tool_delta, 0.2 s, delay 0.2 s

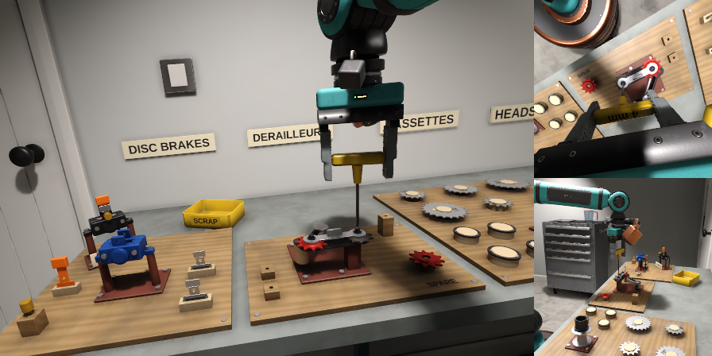R 127 112 414, 0 100 0, -99 0 14, 75. Camera 1108, -2 26 96, 100 8 0

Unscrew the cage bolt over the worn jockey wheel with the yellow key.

R500500499500500625490
